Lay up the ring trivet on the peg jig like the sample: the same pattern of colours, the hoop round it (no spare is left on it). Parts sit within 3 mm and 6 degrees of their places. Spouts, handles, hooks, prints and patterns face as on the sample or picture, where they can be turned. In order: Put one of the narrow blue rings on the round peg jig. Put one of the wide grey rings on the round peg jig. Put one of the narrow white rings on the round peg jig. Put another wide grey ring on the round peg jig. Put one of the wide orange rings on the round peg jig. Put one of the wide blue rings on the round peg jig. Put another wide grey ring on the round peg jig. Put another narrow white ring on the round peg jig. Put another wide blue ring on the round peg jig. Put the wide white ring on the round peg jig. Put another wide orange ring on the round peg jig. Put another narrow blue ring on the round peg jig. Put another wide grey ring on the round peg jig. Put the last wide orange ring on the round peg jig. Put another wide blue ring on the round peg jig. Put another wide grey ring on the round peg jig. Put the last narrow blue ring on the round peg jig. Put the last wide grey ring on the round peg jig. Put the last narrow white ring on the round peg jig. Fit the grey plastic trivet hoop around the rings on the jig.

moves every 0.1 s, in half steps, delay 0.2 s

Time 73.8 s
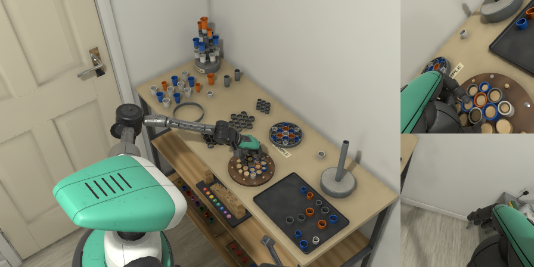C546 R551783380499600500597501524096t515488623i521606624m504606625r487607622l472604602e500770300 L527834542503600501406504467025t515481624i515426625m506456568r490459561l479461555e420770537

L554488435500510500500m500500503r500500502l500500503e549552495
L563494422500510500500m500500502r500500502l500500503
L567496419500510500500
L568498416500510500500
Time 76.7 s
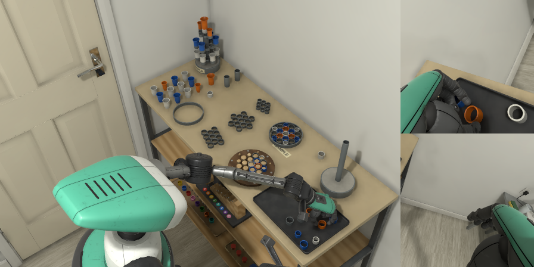C546 R551783379499600500597501524096t515488623i521606624m504606625r487607622l472604602e500770300 L584842473504600499400504501015t515474625i515433626m506457574r490459566l479461560e478799503

Lt500498499i500503499
L497498501t500494498i501507498m500500498r500500498l500499498
L497488501t500493498i501507498m500500497r500500497l501500497
L499474502t501492498i501508498m500500497l501500497
L498458504500498500500m500500497r500500497l501499497
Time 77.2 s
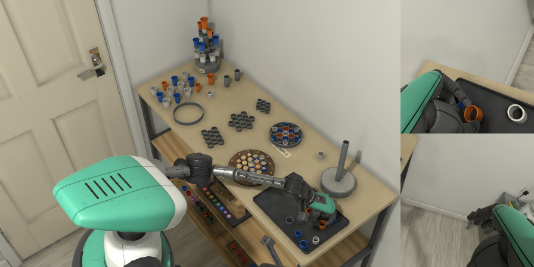C546 R551783379499600500597501524096t515488623i521606624m504606625r487607622l472604602e500770300 L583842473504600500400504501012t515473624i515435625m506457573r490459565l479461559e478799504

L490450511500494500500m500500497r500500497l500500498
L472454535500492500500m500500497l500500498
L453466564500490500500m500500497r500500497l500500498
L438482585500490500500
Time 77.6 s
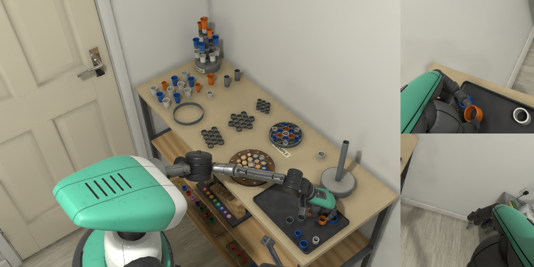C546 R551783379499600500597501524096t515488623i521606624m504606625r487607622l472604602e500770300 L582833474504600500400504498011t515472624i515435625m506456569r490459561l479460555e477797507

L433492592499490502500m500500497l500499498e430492566
L430500593499490502500r499499498e424486563
L430500593499490502500
L429500594499490502500
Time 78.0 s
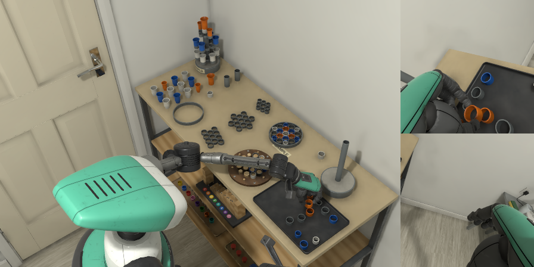C546 R551783380499600500597501524096t515488623i521606624m504606625r487607622l472604602e500771300 L570829492504600500401504491011t515472624i515435625m507456566r490459559l479460553e463796520

L429502594499490502500
L429502594502488501500
L432502593502488501500
L432500593499490502500
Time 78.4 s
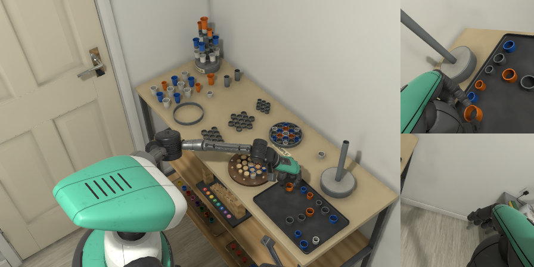C546 R551783380499600500597501524096t515488623i521606624m504606625r487607622l472604602e500770300 L555830511504600500401504484011t515472624i515435625m507456565r490459558l478460552e445791530

L430500593499490502500
L429502594499490502500
L430502593500488500500
L438504585500488500500
